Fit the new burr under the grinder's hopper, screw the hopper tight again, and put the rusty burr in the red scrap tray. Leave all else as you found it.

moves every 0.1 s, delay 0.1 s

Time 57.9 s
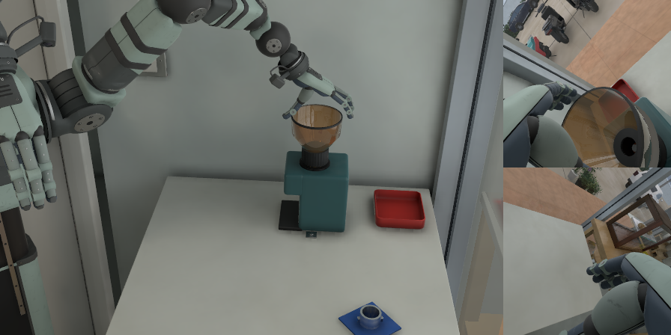C532 R438603412500600500554500416081t513490603i518589604m503590605r489590602e368580461 L534669567500600500401500516081t513529591i518393592m503392593r490392590e471588533

L496501499500551500500t500498503i500503503m500503503r500504503
L496501499500541500500t500494505i500507505m500507505r500507505
L497501500500528500500t500491507i500510507m500510507r500510507
L498500499500513500500t500491506i500511507m500511507r500511508
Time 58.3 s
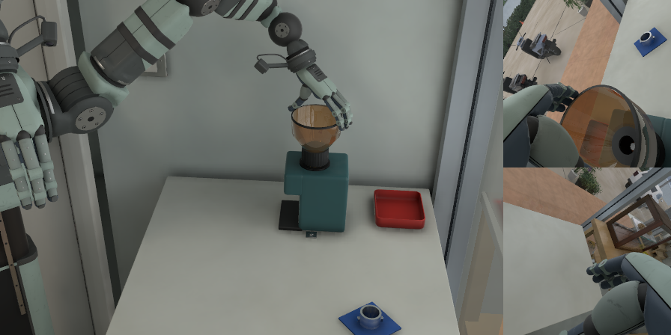C532 R438603412500600500554500416081t513490603i518589604m503590605r489590602e368580460 L533669567500600500428500570081t514526595i518399597m503398598r490398595e474594552

Lt499502499i500512507m500511507r500511507
Li500507504m500506503r500505503
Lt500497501i500502500m501499498
L498501502500495500500t501494503i500500499m501496497
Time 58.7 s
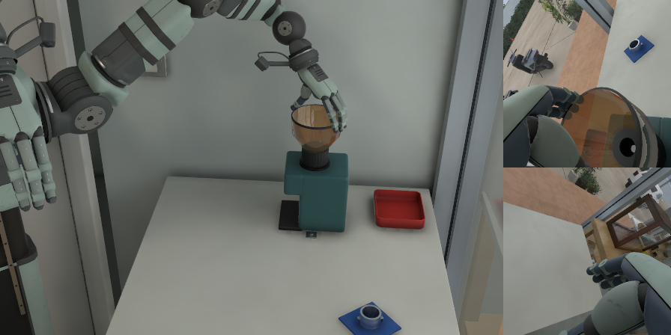C532 R438603411500600500554500416081t513490603i518589604m503590605r489590602e368580460 L533669567500600500430500572081t513527594i517405601m503406603r490407600e474595553

L498500502500488500500t501490505i500502500m500499499r500501501e502497487
L499499501500476500500m500502501r500503502
L500499500500462500500i499505503m500504502
L501499499500452500500t499497501i499507503
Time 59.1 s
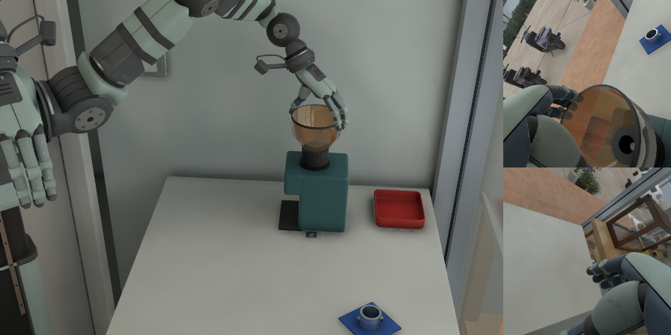C532 R438603412500600500554500416081t513490603i518589604m503590605r489590602e368580461 L533669568500600500415500553081t515520598i518403599m503403601r490408601e474593547

L501499500501446499500t498496501i499508503m500504501r500503501
L501499501501443499500i499509503m500504501
L501498501500442499500t499495502m501505501e494509436
L502498502500442499500t499495502i499509503r500503501
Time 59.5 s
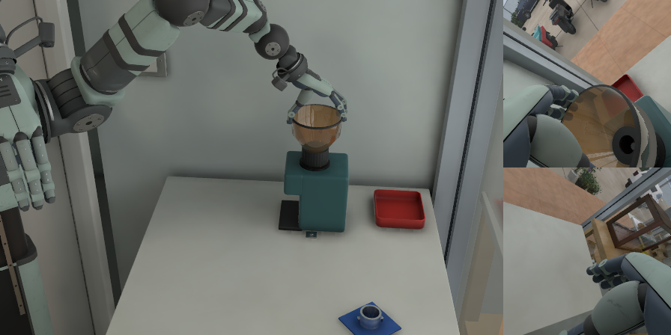C532 R438603411500600500554500416081t513490603i518589604m503590605r489590602e369580461 L533669567500600500405500467081t514518599i518404600m503404602r489408602e469589517

L502498502500442499500t499494503i499510504
L501498503501442499500t499492503m501505502
L501498503501442499500t500490504i499510504
L500498503501441499500
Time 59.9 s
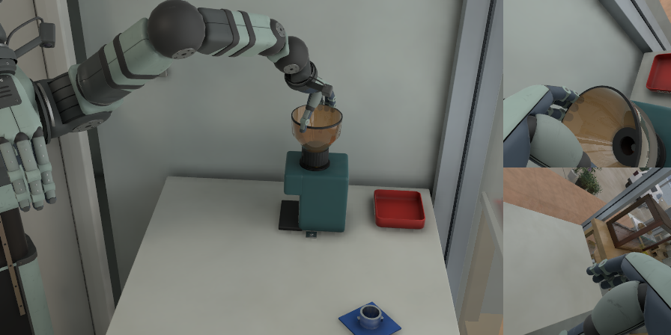C532 R438603411500600500554500416081t513490603i518589604m503590605r489590602e369580461 L534669568500600500460500408081t513520598i518405601m503405602r489410602e470596505

L500498503500441499500t501487505i498511504m501505501r501502500
L499499503500442500500t501493503i499505502m500503500r501501500
L499499503500444500500t501500500i501500500m500500499r500499500
L498499502501450500500i501499500m500499500
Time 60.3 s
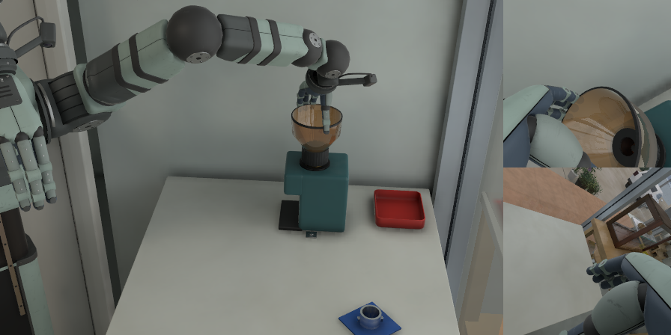C532 R438603412500600500554500416081t513490603i518589604m503590605r489590602e369580461 L534669568500600500541500409081t512521598i518404600m503404602r489409602e478600515

L498499502501460500500t501501499i500499499m501499499r500499500
Lt501501499m501499499r500499499
L498498502500504500500t502502499i500500499m501499499
L498497501500526500500t501504496i500495496m500495496r501496497
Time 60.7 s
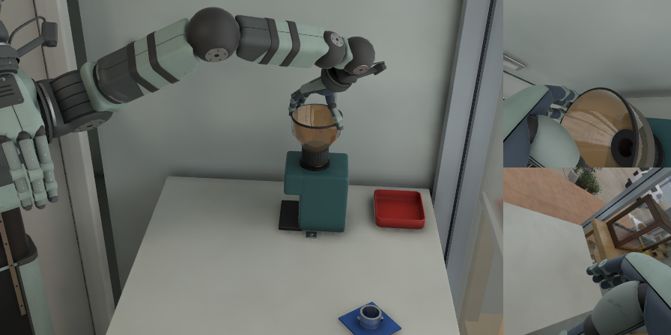C532 R438603412500600500554500416081t513490603i518589604m503590605r489590602e368580461 L534669569500600500566500425081t512523597i518403599m503403601r489407601e481603522

L498497500500543500500t501507494i500491494m500491494r501490493
L498497499500552500500t498507492i500491494m500490493r501487491e481491460
L499497498500554500500t500504495m500494495
L500498498500554500500t500500499r500493495
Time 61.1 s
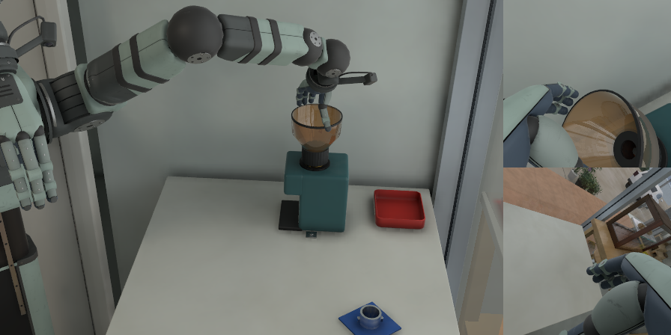C532 R438603411500600500554500416081t513490603i518589604m503590605r489590602e368580461 L534668568500600500503500400081t512530590i518394593m503393594r490395593e473598507

L500500500500554500500t501499502
L500500500500554500500e492491499
L499499500500554500500r500499499
L499499499500554500500
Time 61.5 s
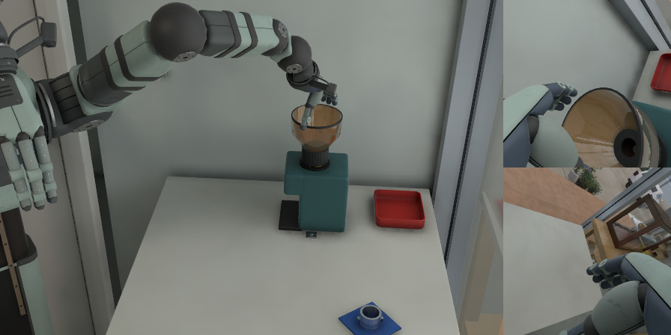C532 R438603412500600500554500416081t513490603i518589604m503590605r489590602e369580461 L534669568499600500431500428081t513529592i518393593m503393593r490392591e469594506

L498499499500554500500
L497500500500554500500
L498500500500554500500e509495558
L498500500500555500500
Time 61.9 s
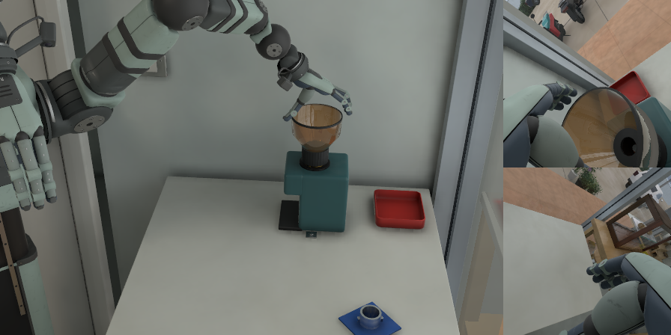C532 R438603412500600500554500416081t513490603i518589604m503590605r489590602e368580461 L534668567500600500401500488081t513529592i518393593m503393593r490392590e469589520

L497500499500555500500
L497501499500550500500t500497502i500505503m500502502r500504503
L497502499500541500500t500493505i500508506m500506505r500507505
L497501499500527500500t500490507i500511507m500509507r500510507
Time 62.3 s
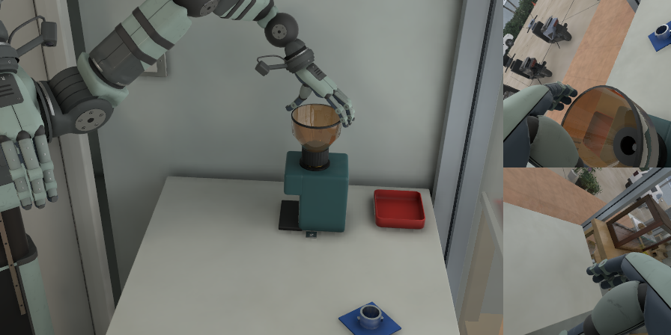C532 R438603412500600500554500416081t513490603i518589604m503590605r489590602e368580461 L534669567500600500419500558081t513528592i518395594m503394594r490393591e473592545

L497500500500512500500t500493506i500511508m500511508r500511508
Lt499503498i500512507m500512508r500511507
Lt499504496i500502501m500512505r500511505
Lt500497500i500506502m500499498r500503502
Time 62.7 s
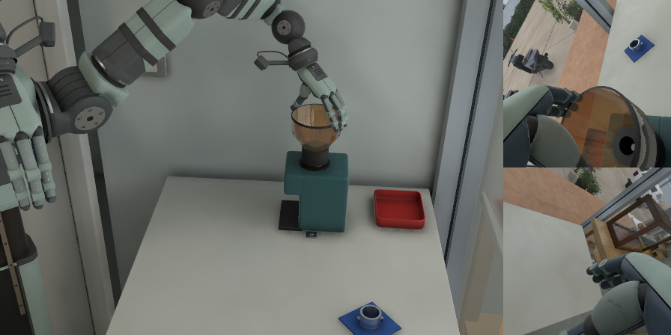C532 R438603411500600500554500416081t513490603i518589604m503590605r489590602e368580460 L533668567501600500431501572081t513527594i518403601m503407604r490408601e474595552

L498502502500495501500t500494503i500505501m500497497
L498500502500489501500t500491505i500506502m500499498r500499500
L499499501500476500500t499494504r500502501
L500499501500462500500t499497501i499507503m500501501
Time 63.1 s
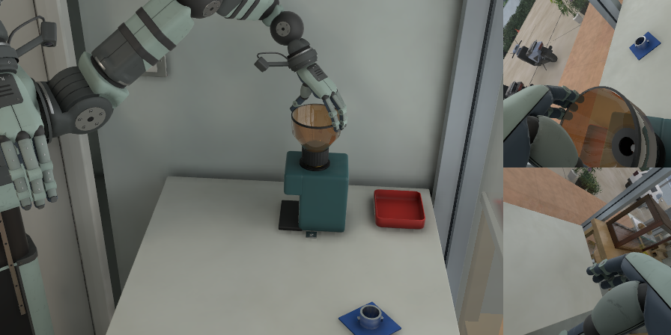C532 R438603412500600500554500416081t513490603i518589604m503590605r489590602e368580461 L533669567500600499420500559081t514521597i519404600m503405601r490408602e473593548

L500499501501452500500t498499500i498509503
L500499501501447500500i498510504m500502501r500503501e494493438
L500499502500444499500t497498501i498510504
L500498502500444499500
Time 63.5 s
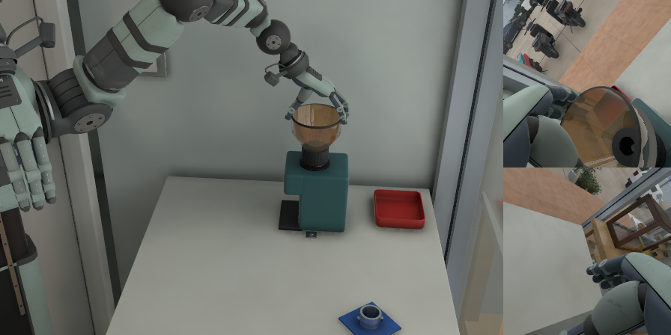C532 R438603411500600500554500416081t513490603i518589604m503590605r489590602e369580461 L534669567500600500400500500081t514522596i519405601m503405602r490409602e471589530

L500498503500444500500t498496502i498511504m501503501r501503501
L500498503500443500500
L500498503500443499500i498513504r501504501
L499498503501443499500t498496501i498514504e508519483
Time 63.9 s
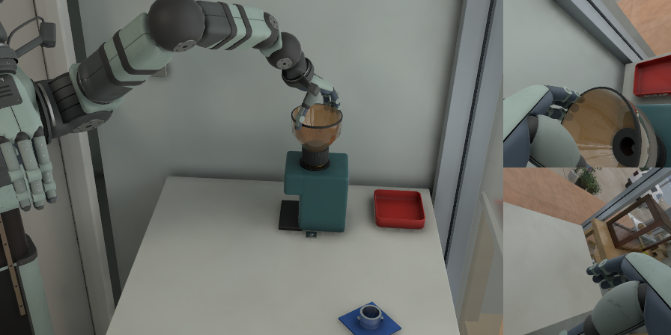C532 R438603411500600500554500416081t513490603i518589604m503590605r489590602e369580461 L534669568499600500440499420081t513520598i519405601m503406602r490409602e469594506

L499498504500443499500
L499499504500443499500t498495502i498515505m500505501r501505501
L498499503500444499500t498498501i499507502m500502500r500502501
L498499503500446500500t501500500i501500500m501500500r501500500
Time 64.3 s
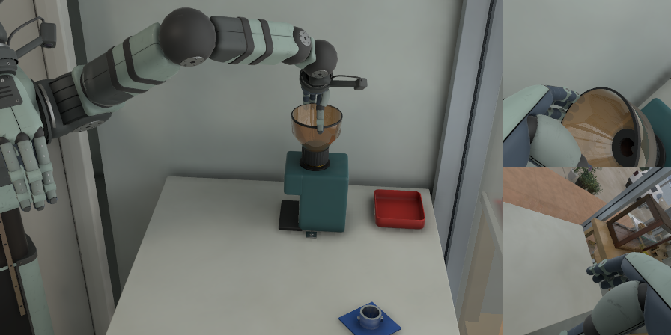C532 R438603411500600500554500416081t513490603i518589604m503590605r489590602e368580461 L534669568500600500518500402081t513520598i519405601m503406602r489409602e475599510

L498499502500452500500t500501500i500499500m500499500r500499500
L497499502500461500500t502501499i500499500m500499500
L497499502500481500500t502502499i499500500m500499499r500499499
L498498502500507501500t501502498i500500499m500499498
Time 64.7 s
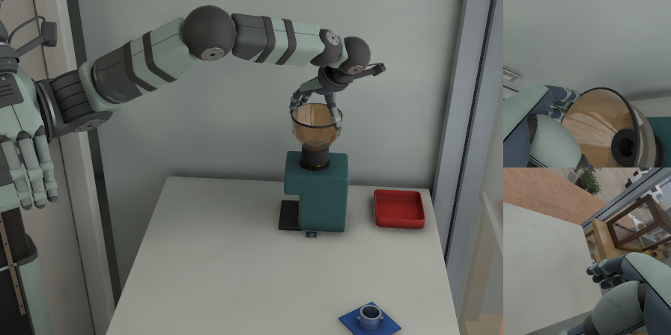C532 R438603412500600500554500416081t513490603i518589604m503590605r489590602e368580461 L534669569500600500565500424081t513522597i519402600m503404602r489407602e481602522

L499497501500531501500t501505496i500496497m501495496r501496497
L499497500500549500500t496508492i500491492m500490493r500489492
L498498499500558500500t497508490i499491493m500490493r500486490e480493459
L498498498500561500500t499504495
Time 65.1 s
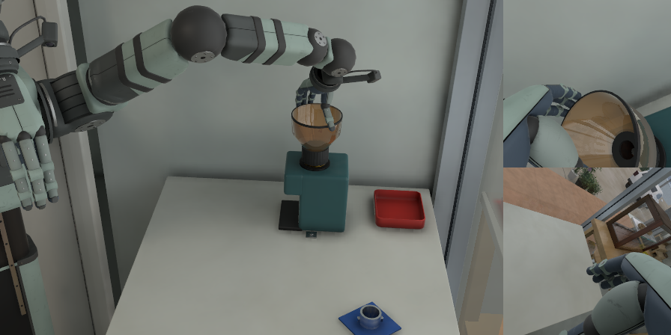C532 R438603412500600500554500416081t513490603i518589604m503590605r489590602e368580461 L534668569500600500509500400081t512530590i519396594m503396596r489398595e474599508

L499499499499561500500t501500500
L500499500499560500500t502498503
L500500500500560500500t501498503r500499499e496486515
L499500500500561500500
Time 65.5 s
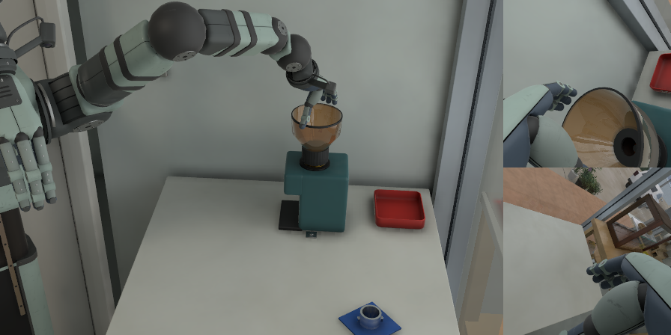C532 R438603412500600500554500416081t513490603i518589604m503590605r489590602e369580461 L534668568499600500429499429081t513529591i518393592m503393593r489392591e469594507

L498499499500561500500
L497499499500561500500
L498500499500561500500e510499566
L498501500500561500500
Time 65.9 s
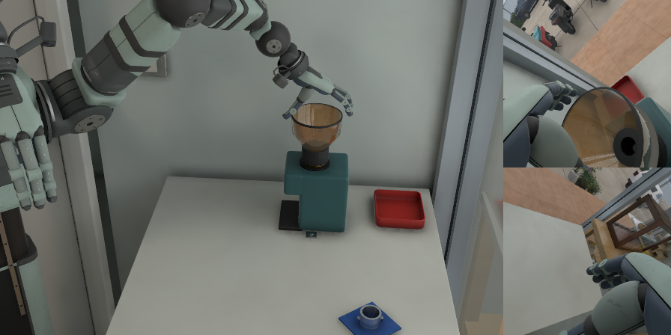C532 R438603412500600500554500416081t513490603i518589604m503590605r489590602e369580461 L534668567500600500401500510081t513528592i518393592m503393593r489392590e471589530

L497501500500556500500t500497503i500503503m500503503r500503503
L497502500499546500500t500493505i500507505m500506505r500507505
L497501499499531500500t500490507i500510507m500509507r500510507
L497500499500514500500t500491506i500511508m500511508r500511508
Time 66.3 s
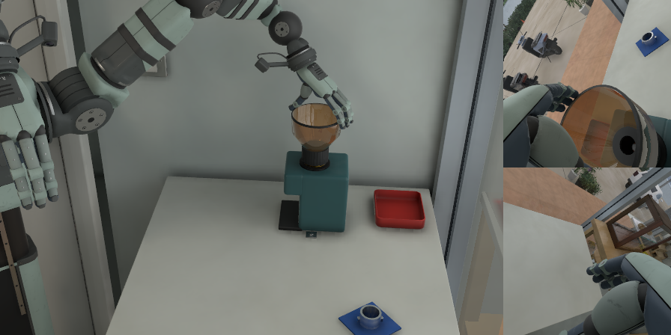C532 R438603412500600500554500416081t513490603i518589604m503590605r489590602e369580461 L533669567500600500428500569081t513525595i518399597m503398598r489398595e474595552

Lt499502499i500511507m500512507r500512507
Lt499504496i500506503r500507504
L499501500t500498500i500506502m500499498r500503501
L498501502500495500500t501494503i500502500m500496497
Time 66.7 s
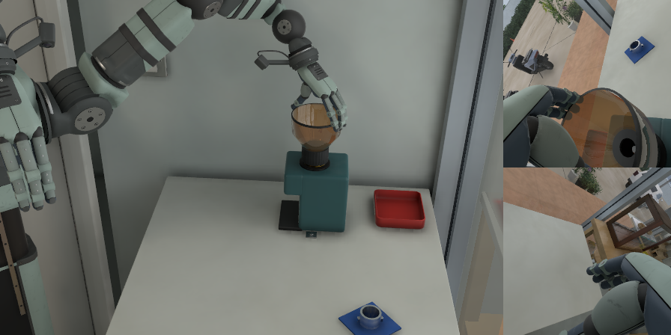C532 R438603411500600501554500416081t513490603i518589604m503590605r489590602e369580461 L533668567500600500431500572081t512526594i517405601m503407604r489408601e474596552

L498501503500488500500t500492505i500505502m500499499r500502501
L499500502500476500500t500496502i500506503
L500499500500463500500i499509504m500503502r500503501
L500499500501453500500t499498500i499511504m500503501r500502501
